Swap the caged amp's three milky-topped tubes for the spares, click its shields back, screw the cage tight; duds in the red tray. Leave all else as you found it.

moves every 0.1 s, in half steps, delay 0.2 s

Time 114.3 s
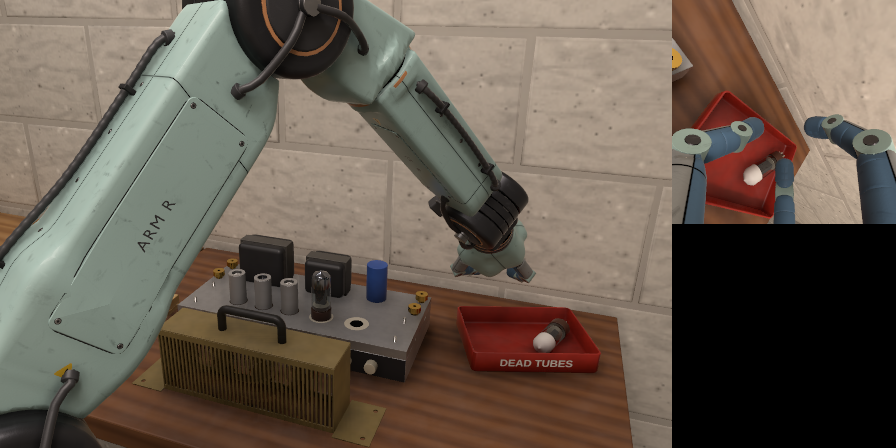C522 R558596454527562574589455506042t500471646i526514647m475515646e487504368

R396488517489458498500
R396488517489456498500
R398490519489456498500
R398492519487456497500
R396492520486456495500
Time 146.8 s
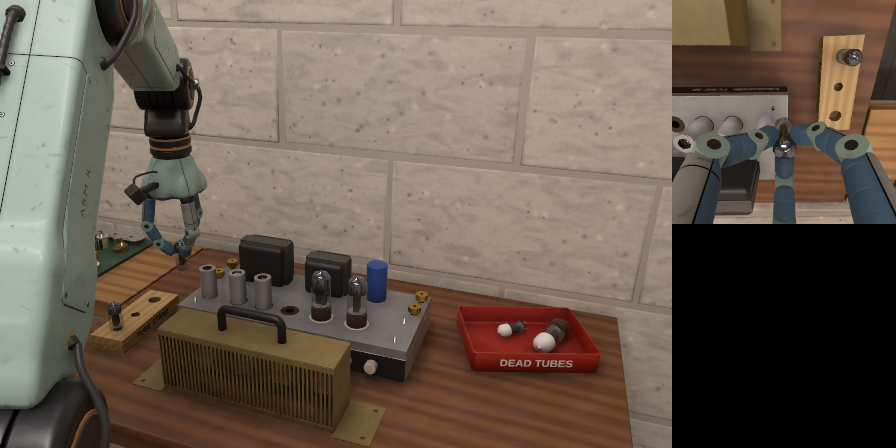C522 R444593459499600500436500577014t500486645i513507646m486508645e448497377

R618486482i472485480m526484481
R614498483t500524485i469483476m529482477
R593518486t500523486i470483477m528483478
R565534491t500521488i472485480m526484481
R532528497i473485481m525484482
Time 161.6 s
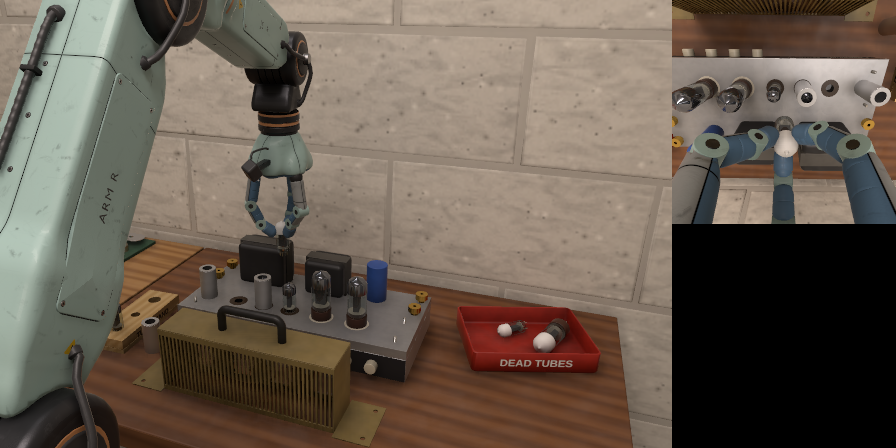C522 R486585457505600498431504572013t500487645i514508646m487507645e460499378

R612532485485446460500t500531477i458476457m541479459
R611538484486448458500
R611542484486448458500
R607542485486446461500m541480459
R610544485486446461500
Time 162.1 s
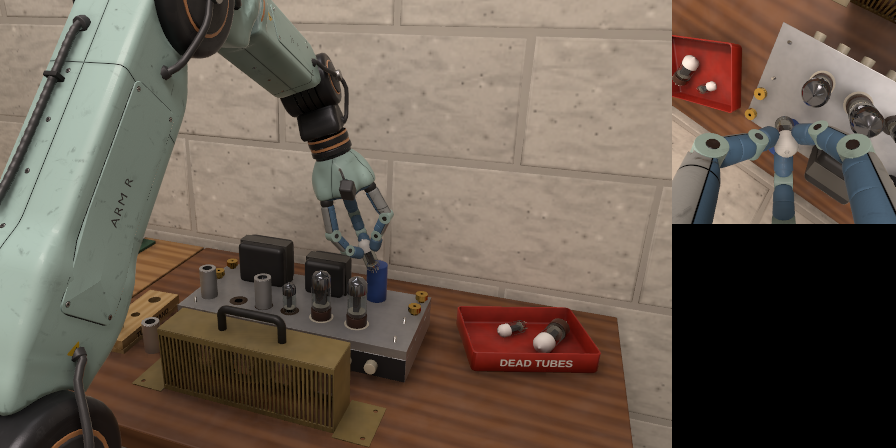C522 R517593453541591497413540530013t500487644i514508646m487507645e464501380

R611544484488448460500
R608546484491458468500
R607548485495476482500
R603548487
R596548489
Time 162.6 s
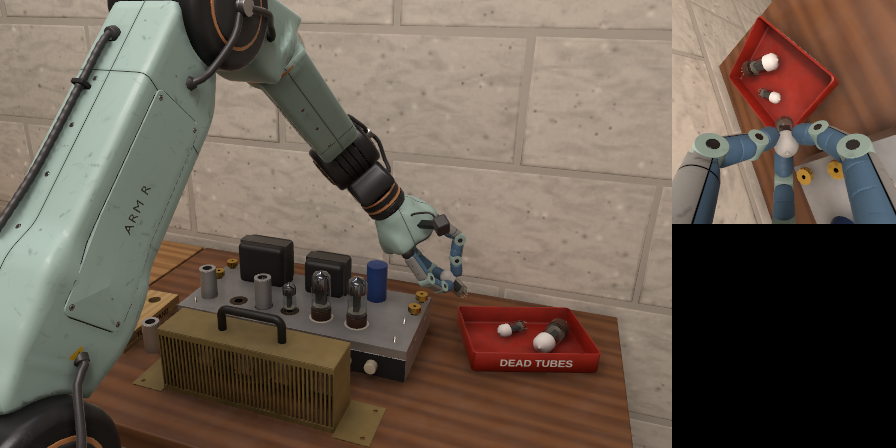C522 R545603449564576510425565491013t500487644i514508646m488507645e471504380

R568538493
R530520497
Rt500528480i459477460m540481462
Rt500524485i464480469m535485471
Rt500521488i466481473m533486475
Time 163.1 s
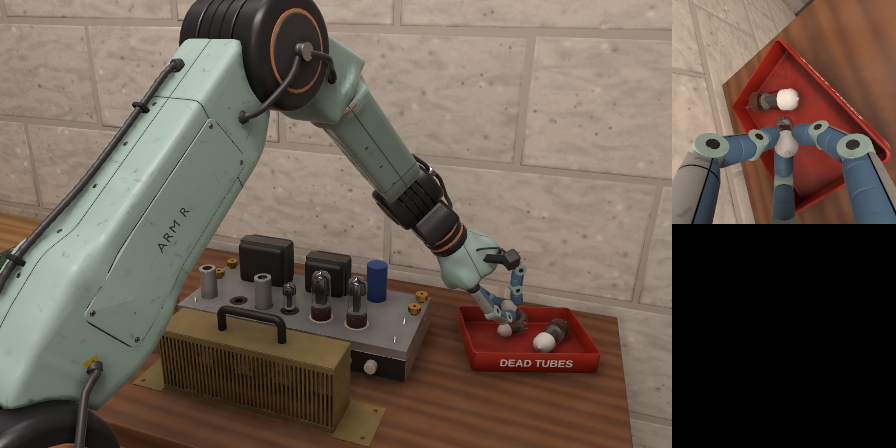C522 R566613446566574511427567488013t500487644i514508646m488507645e482513384

hold
R499500501m533486474
hold
R499500501
hold
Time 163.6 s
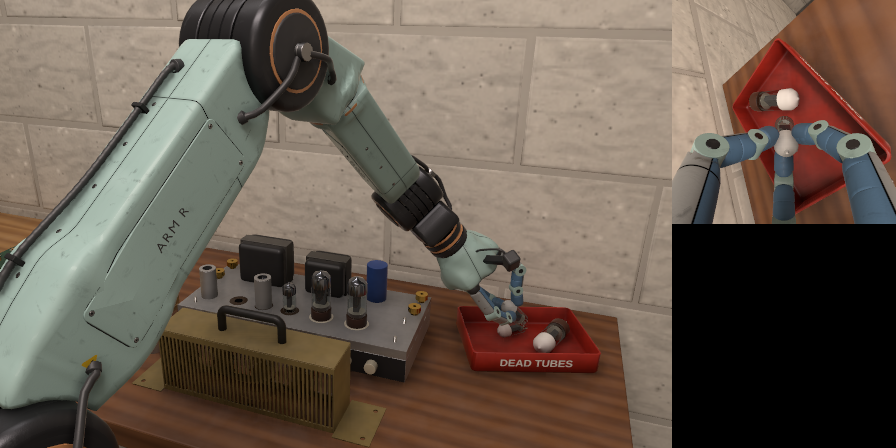C522 R565613447566574511427567488014t500486645i515508646m488507645e482513384

hold
R500526500
R500548500
R501550501
R500536500
R499520499
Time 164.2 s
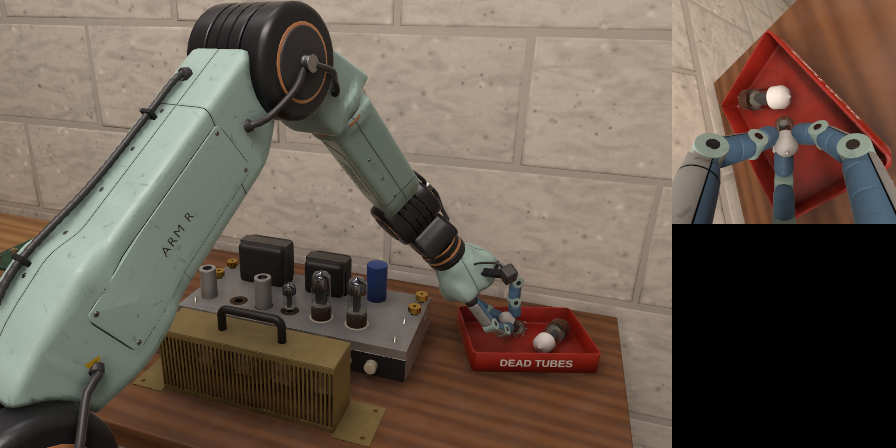C522 R565619447566574511427567488014t500486645i515508646m488507645e483515386

hold
Ri465481471m533487474
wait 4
R501498499
hold
hold
hold
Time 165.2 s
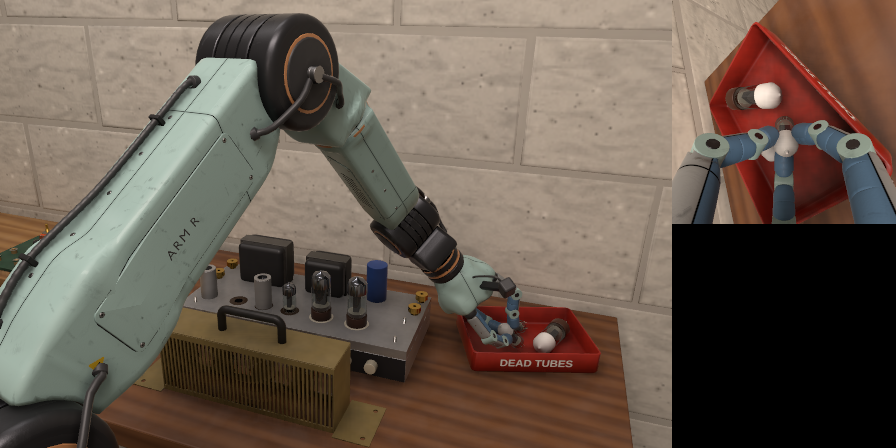C522 R565623446566574511427567488014t500486645i515508646m488507645e485518387

Rt500511494i480489488m519493489
Rt500501500i499500500m501500500
Rt500498500i502501500m498501500
Rt500496500i503502500m497502500
Rt500493500i504502499m494503500
Rt500493501i504503500m494504500
Ri503502500m496503500
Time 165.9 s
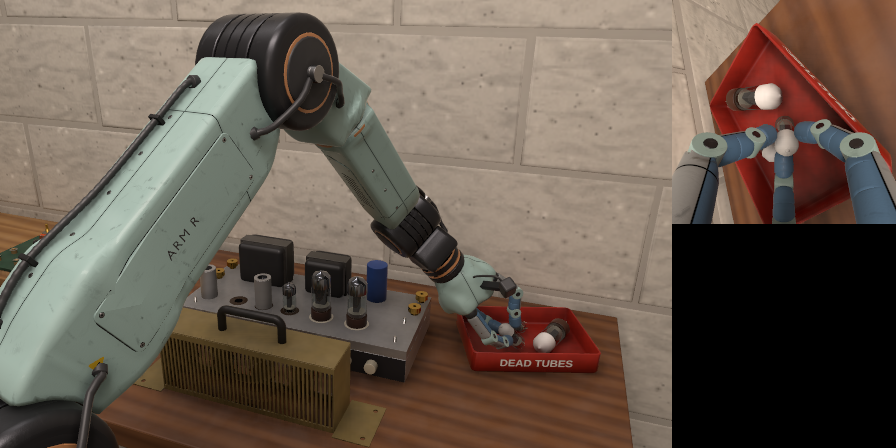C522 R565623446566574511427567488021t500483645i518510647m485509646e484518387

hold
R499482501
R499448501
R487416499500502503500
R466400499500506506500
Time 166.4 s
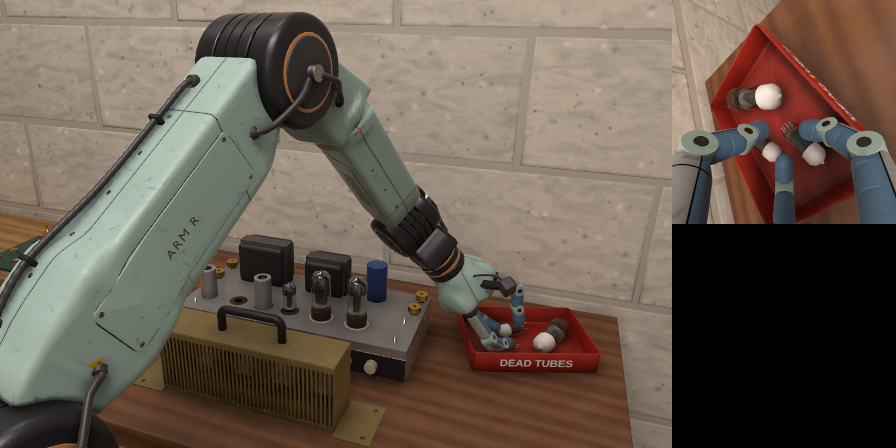C522 R565620447566574511427567488031t500477646i521512647m480512646e483515385

R442404502503512508500
R417420503503516511500t500499500
R398442506504520514500
R388460505505522515500
R383472505505522518500
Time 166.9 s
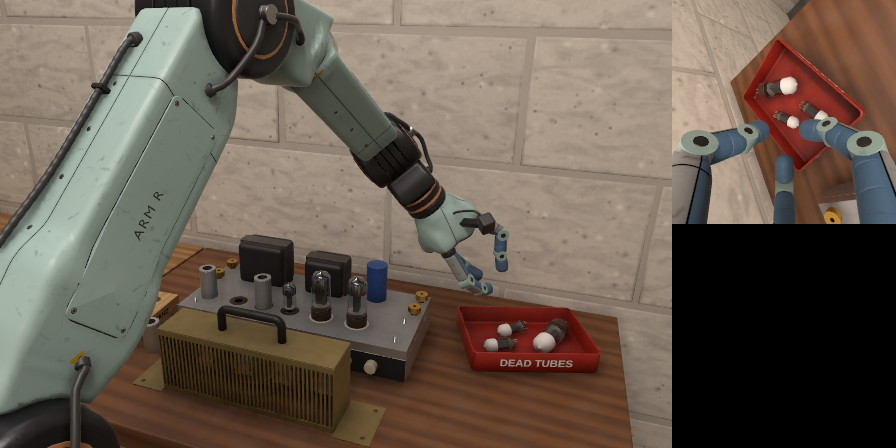C522 R553598447563578508423563495031t500477646i521512647m480512646e474504378

R380482506505522518500
R378492504505524518500
R378498504505524518500
R380502506505524518500
R380506506505524518500
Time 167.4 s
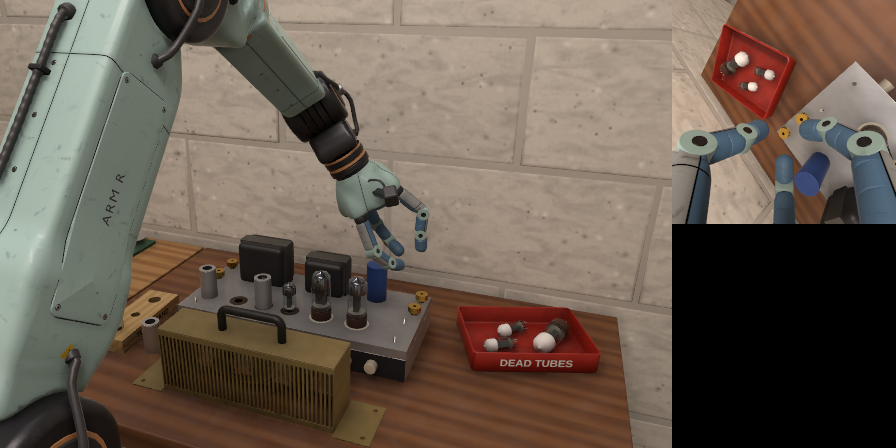C522 R522590448552586501415551514032t500476646i521512647m480512646e462497374

R377510506507524519500
R378512504507524519500
R378514504505524518500
R381516504505524518500
R380516506505522518500
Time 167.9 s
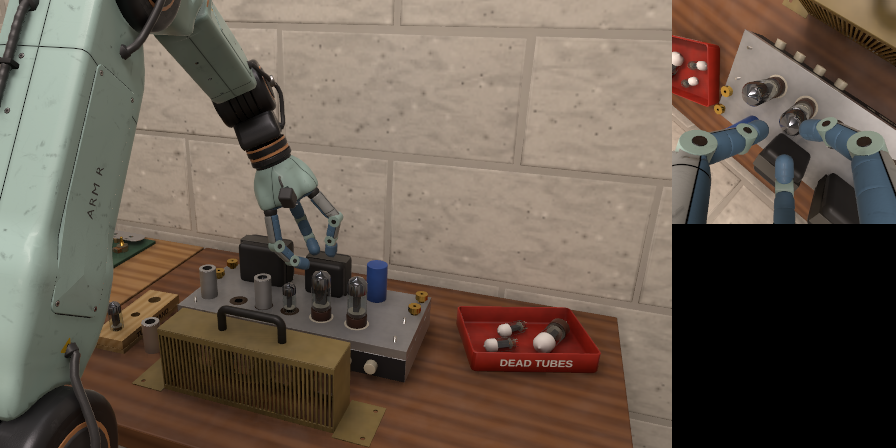C522 R485592449536593497414534538032t500476646i521512647m480512646e452495373

R381516504505522518500
R381518504505524518500
R380520506505524518500
R380520506505524518500
R380520506507524519500
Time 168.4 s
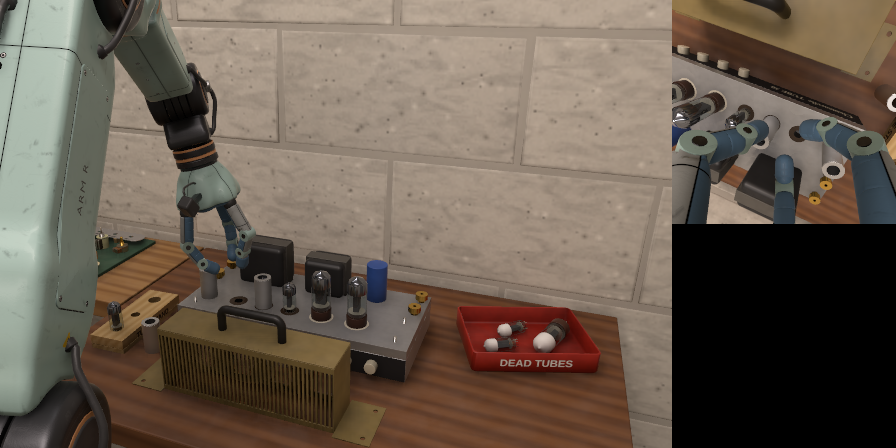C522 R453596450520598496420519557032t500476646i521512647m480512646e445496375

R381524504507522519500
R381528504505522518500
R398538503505520515500
R427554504503516511500
R455550503503510508500
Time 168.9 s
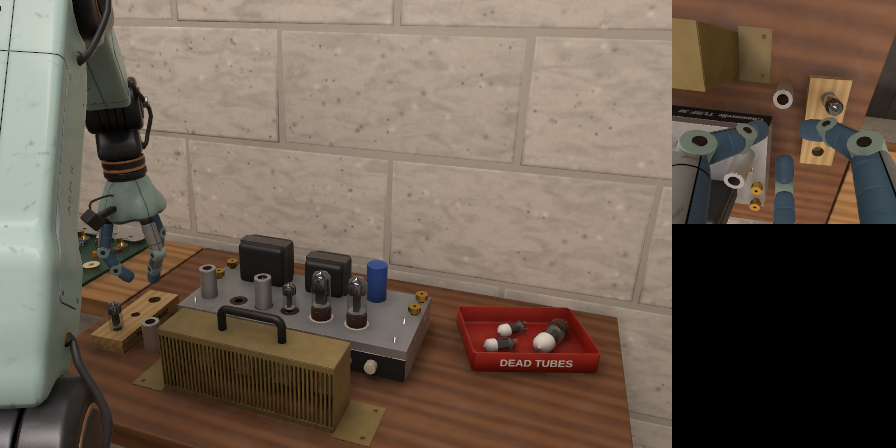C522 R423601451506600498430505572032t500476646i521512647m480512646e439497378

R480526501
hold
hold
hold
R499518504
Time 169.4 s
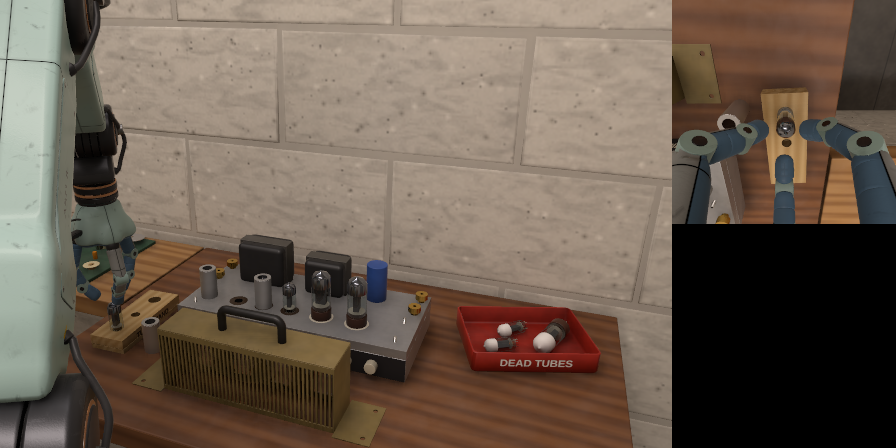C522 R412610452500600500436500577032t500476646i521512647m480512646e435500381

R499534507
R498538506
R499528501
R500516500
hold
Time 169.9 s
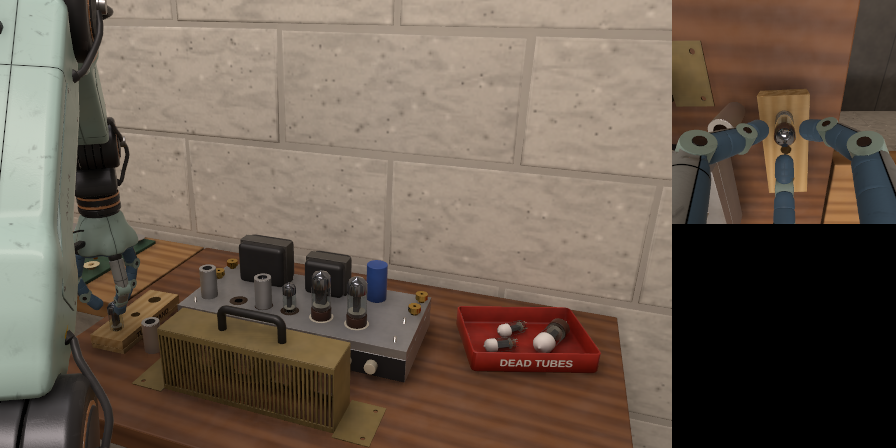C522 R412615453500600500436500577032t500476646i521512647m480512646e435503384

R500500500
hold
Rt500504500i496498500m503498500
hold
Rt500504500i496498500
Rt500504500i496497500m503498500
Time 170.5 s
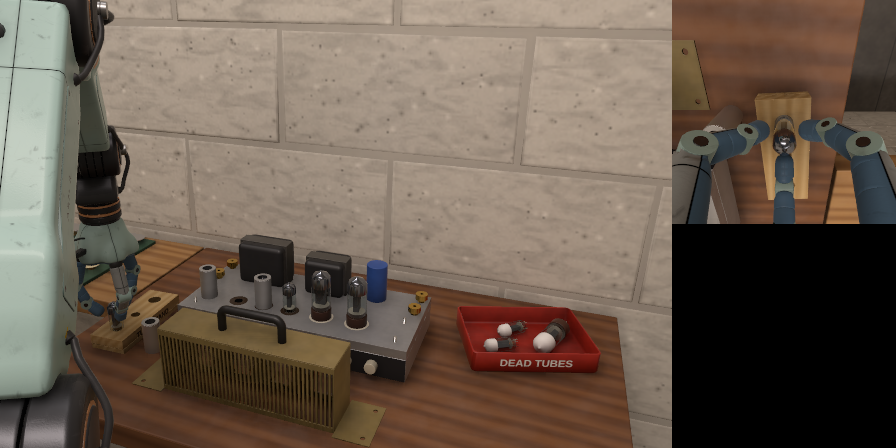C522 R412617453500600500436500577027t500479646i519511647m482511646e434503385

Rt500504500i496497500m503498500
Rt500504500i496497500m503498500
Ri499500500m503498501
Rt500499500m503498500
Rt500505498i492495496m506496497
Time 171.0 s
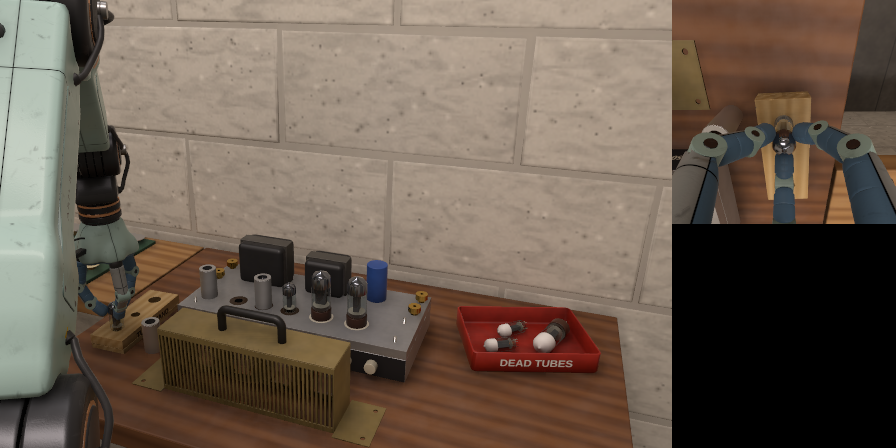C522 R412617453500600500436499577019t500483647i515509647m485509646e434503385

Rt500517491i478487486m519489487
Rt500523487i471483479m526485481
Ri473484480m524486482
R500496500i473485481
R503472500
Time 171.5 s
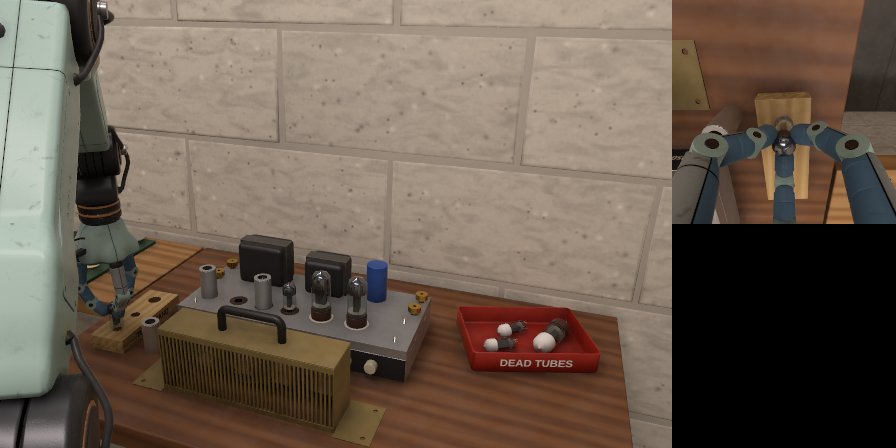C522 R412617453500600500436500577014t500485646i513507646m487508645e434503385

R511448502
R542438508
R573438511
R593442516
R597446517t500522487i472484479m525485481
